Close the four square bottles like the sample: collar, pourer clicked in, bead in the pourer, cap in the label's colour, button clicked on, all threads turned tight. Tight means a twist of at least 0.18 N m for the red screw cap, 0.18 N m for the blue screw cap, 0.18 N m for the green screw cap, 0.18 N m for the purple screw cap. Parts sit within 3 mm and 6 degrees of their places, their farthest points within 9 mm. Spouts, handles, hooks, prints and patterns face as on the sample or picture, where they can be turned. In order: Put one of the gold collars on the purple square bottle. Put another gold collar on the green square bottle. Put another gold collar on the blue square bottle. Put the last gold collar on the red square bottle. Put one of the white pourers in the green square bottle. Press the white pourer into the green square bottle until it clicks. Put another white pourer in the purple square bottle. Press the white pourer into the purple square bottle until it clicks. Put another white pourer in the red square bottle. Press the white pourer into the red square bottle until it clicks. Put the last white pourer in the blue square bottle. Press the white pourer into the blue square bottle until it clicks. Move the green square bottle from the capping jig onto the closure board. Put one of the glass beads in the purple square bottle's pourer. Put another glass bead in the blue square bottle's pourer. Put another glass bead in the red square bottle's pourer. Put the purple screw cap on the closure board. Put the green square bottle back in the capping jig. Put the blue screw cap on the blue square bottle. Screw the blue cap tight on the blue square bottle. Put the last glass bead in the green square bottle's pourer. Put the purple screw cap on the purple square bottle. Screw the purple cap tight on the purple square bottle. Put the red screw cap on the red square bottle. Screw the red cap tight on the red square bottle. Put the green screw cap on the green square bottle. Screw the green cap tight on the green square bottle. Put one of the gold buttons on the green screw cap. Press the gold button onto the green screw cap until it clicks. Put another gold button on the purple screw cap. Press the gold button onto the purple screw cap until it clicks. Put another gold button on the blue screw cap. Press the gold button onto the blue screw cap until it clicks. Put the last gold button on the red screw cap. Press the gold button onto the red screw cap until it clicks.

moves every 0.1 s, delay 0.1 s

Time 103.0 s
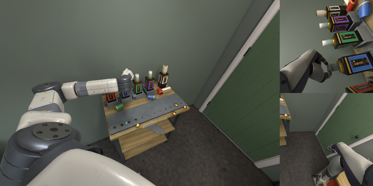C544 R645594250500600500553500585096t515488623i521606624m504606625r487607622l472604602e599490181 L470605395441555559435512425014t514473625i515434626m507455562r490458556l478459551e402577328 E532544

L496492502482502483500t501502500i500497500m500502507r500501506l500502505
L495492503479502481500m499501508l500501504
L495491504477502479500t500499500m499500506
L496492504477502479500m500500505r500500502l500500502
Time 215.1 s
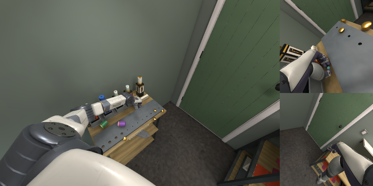C544 R645594250500600500553500585096t515488623i521606624m504606625r487607622l472604602e599490181 L493688398492599509421500438012t515467624i524439626m506440626r490460567l478461560e426609324 E532544

Lt500496500i500506500m500506500
Lt499500500i500506500m500502500
Lt500496499i500502499m500502499r500500499l500500499
Lm500502498r500500497l500500498
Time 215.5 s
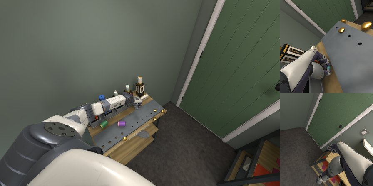C544 R645594250500600500553500585096t515488623i521606624m504606625r487607622l472604602e599490181 L493688398492599509421500438006t515466625i524443626m507445627r490460567l478461560e426609324 E532544

Lt501496499l501500497
Lr500500498
hold
hold
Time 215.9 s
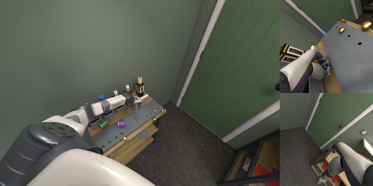C544 R645594250500600500553500585096t515488623i521606624m504606625r487607622l472604602e599490181 L493688398492599509421499439006t515466625i524443626m507446625r490460564l479461557e426609324 E532544

L498491502
L497478502
L497462497500499500500
L496451489499497499500
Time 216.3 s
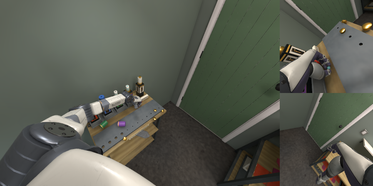C544 R645594250500600500553500585096t515488623i521606624m504606625r487607622l472604602e598490180 L492684398492599509421499438006t515466625i524443626m507446625r490460563l479461557e424608324 E532544

L488446485499495498500
L479446485498494498500
L471448488497494498500t501496499m500501500r500499499
L467449492497494498500
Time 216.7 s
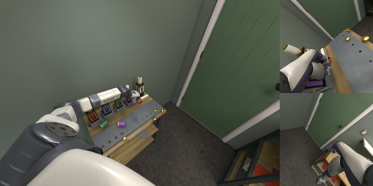C544 R645594250500600500553500585096t515488623i521606624m504606625r487607622l472604602e599490181 L488663393493599508425500434006t515466625i524443626m507446625r490460563l479461557e410599323 E532544

L463452494497493497500
L460452497497493497500
L457454499497493498500
L455458502497493498500
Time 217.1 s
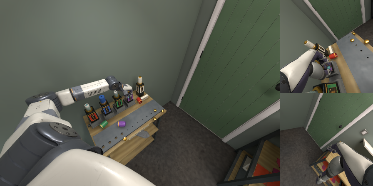C544 R645594250500600500553500585096t515488623i521606624m504606625r487607622l472604602e599490180 L473643390496600504432500427006t516465625i524443626m507445626r490459563l479461557e395583319 E532544

L456467507498494498500
L459475511498496498500
L469487513499497499500
L481496512499498500500
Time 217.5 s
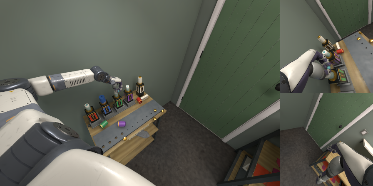C544 R645594250500600500553500585096t515488623i521606624m504606625r487607622l472604602e599490181 L455628393499600500438500421006t516465625i524443626m507445626r490459563l479461557e386562315 E532544

L491502507499499500500
hold
hold
hold
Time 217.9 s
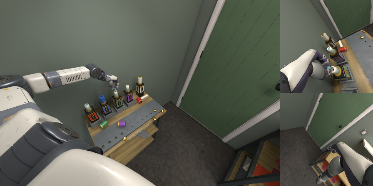C544 R645594250500600500553500585096t515488623i521606624m504606625r487607622l472604602e599490180 L450627396500600499440499420006t516465625i524443626m507445626r490459563l479461557e385560314 E532544

hold
hold
L500503500
L501506499
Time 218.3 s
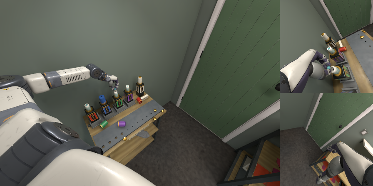C544 R645594250500600500553500585096t515488623i521606624m504606625r487607622l472604602e599490181 L450627396499600499440499420006t516465625i524443626m507445626r490459563l479461557e385560315 E532544

L501509499
L500509499
L500508500
L500505500
